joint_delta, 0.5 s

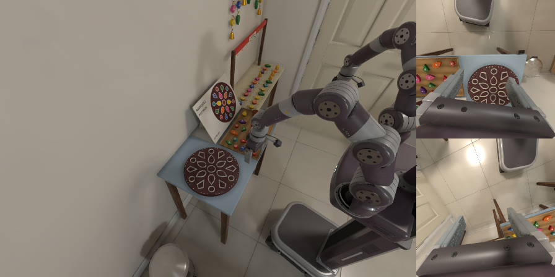R joints 41 16 22 106 0 37 -41, 332 -423 282, 0 0 -100, 0 100 0, 94. L joints 1 26 20 95 0 39 -1, 467 194 259, 0 0 -100, 0 100 0, 94. Torso joints 782. Base. Camera 232 728 1030, 46 -46 -76, -74 -67 -5

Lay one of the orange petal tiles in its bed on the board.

R497502499498498502504500 L501504499496500503499500 B510502521
